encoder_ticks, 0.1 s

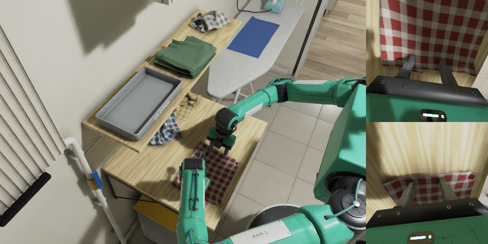R joints 54 19 -68 102 -122 95 -17, 520 9 17, 3 14 -99, -100 0 -3, 56. L joints 88 50 -110 111 83 -63 -28, 523 214 18, 1 -14 -99, -100 0 -2, 56. Torso joints 670. Base. Camera 285 716 1110, 32 -55 -77, -87 -50 -1
2662,2262,1269,3206,665,3132,1852,56,3050,2613,793,3313,2997,1332,1729,56,670,0,0,2048

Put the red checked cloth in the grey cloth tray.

2661,2262,1268,3204,663,3130,1851,56,3049,2613,793,3312,2996,1333,1729,56,670,0,0,2048
